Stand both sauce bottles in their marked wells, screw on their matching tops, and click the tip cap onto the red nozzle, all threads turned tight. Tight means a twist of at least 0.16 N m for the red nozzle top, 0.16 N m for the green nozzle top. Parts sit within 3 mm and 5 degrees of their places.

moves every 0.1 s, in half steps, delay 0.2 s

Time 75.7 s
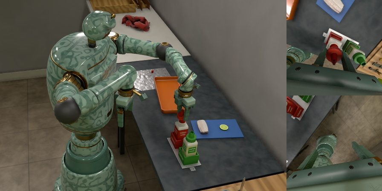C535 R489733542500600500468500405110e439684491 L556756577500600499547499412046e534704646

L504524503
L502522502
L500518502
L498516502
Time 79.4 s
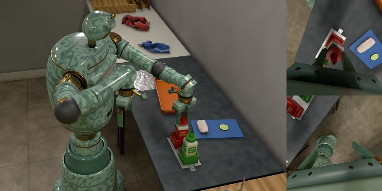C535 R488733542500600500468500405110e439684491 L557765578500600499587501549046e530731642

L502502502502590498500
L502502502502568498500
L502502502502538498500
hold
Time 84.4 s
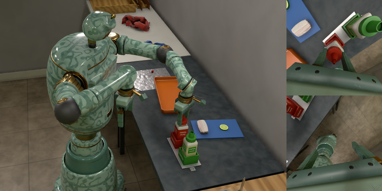C535 R489733542500600500468500405110e439684491 L557765578500600499430500428046e535710647

L500500502502612498500
L500500502502612498500
L500500502502610498500
L500500502501612496500
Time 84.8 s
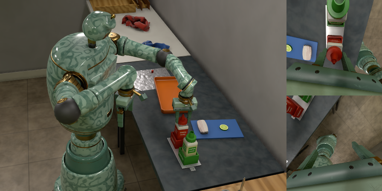C535 R489733542500600500468500405110e439684491 L557765578500600499400500501046e535715647

L500500502501612496500
L500500500502610498500
L500502500500610498500
L500502500500610498500
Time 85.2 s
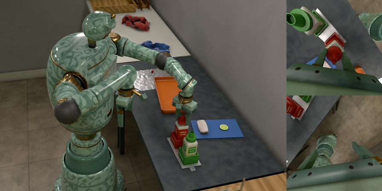C535 R489733542500600500468500405110e439684491 L557765578500600500431500573046e534719646

L500500502500612498500
L500500502502612498500
L500500502502612498500
L500500502502612498500
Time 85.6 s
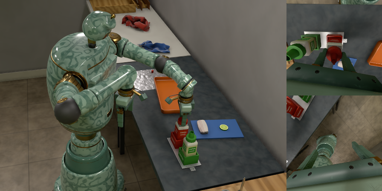C535 R489733542500600500468500405110e439684491 L557765578500600499504501600046e533724645

L500502502502612498500
L500502502504610498500
L500502502504608498500
L500500502502592498500
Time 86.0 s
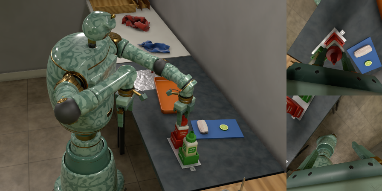C535 R489733542500600500468500405110e439684491 L557765578500600498575501566046e532728644

L500500502502570498500
L502500502502538498500
hold
hold
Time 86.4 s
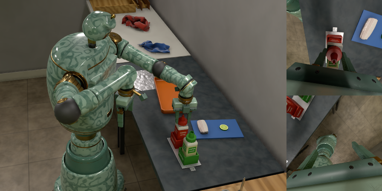C535 R489733542500600500468500405110e439684491 L557765578500600499600500506046e530730643

hold
L500500502500500498510
hold
L500500500
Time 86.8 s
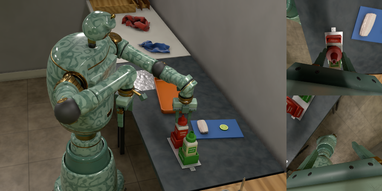C535 R489733542500600500468500405110e439684491 L557765578500600500600500500046e530730642

L498498498500494500500
L498498498500474500500
L498500500500450500500
L500498502500422500500
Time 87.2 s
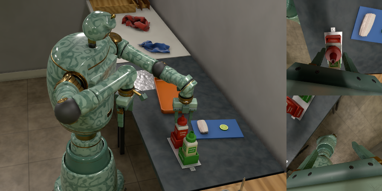C535 R489733542500600500468500405110e439684491 L557766578500600500600500501056e530730642

L500498502500400500500e505490505
L500498500498390500500
L498500498498388500500
L500498500500390502500
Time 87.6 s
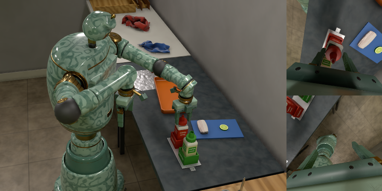C535 R489733542500600500468500405110e439684491 L557766578501600500581500559056e531728644

L500498502500390502500
L500498502498390500500
L498500500498388500500
L498498500500390502500
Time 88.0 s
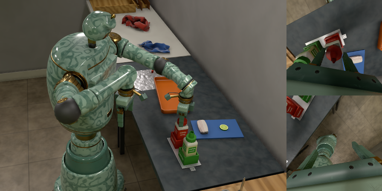C535 R489733542500600500468500405110e439684491 L557766578500600500513500599056e533724645

L498498500500390502500
L500498500498388500500
L500498502498390500500
L500498502498390502500
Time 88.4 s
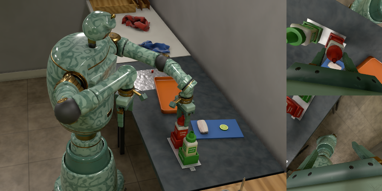C535 R489733542500600500468500405110e439684491 L557766578500600500446500584056e534720646

L498498500500390502500
L498498498500388502500
L498498500500390500500
L498500500498390500500
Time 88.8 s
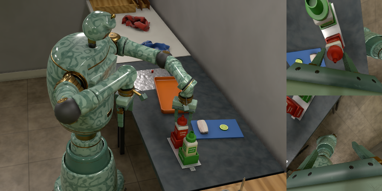C535 R489733542500600500468500405110e439684491 L557766579500600500402500519056e535716647

L500498500498390500500
L500498500498388502500
L500498500498392502500
L498500502500410500500
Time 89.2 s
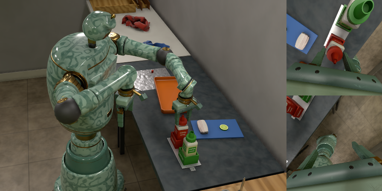C535 R489733542500600500468500405110e439684491 L557766578501600500418500443056e535711647

L498498502500432500485
L498498500500462500500
L500498500500490500500
L500498500500522500500
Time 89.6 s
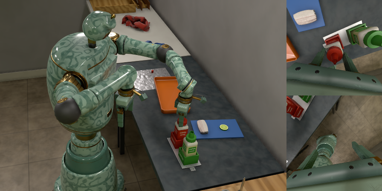C535 R489733542500600500468500405110e439684491 L557766578501600500470500405056e535707647

L500498500500550500500
L500500500500580500500
L500500502500600500500
L500500502500610498500
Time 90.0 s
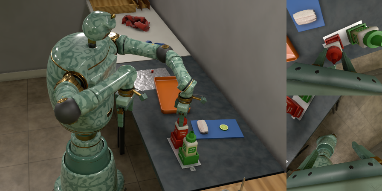C535 R489733542500600500468500405110e439684491 L557766578500600500460500408046e535708647

L500500502500610498500
L500500502502610498500
L500500502502610498500
L500500502501612496500
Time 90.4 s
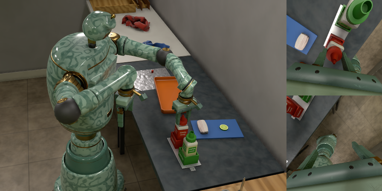C535 R489733542500600500468500405110e439684491 L557766578500600499408499461046e535713647

L500500502501612496500
L502500502501612496500
L502500502502610498500
L500500502502610498500
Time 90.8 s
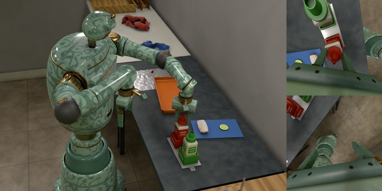C535 R489733542500600500468500405110e439684491 L557766578500600499408500540046e535718647

L500500502500612498500
L500500500500612498500
L500500500500610498500
L500500500502610498500
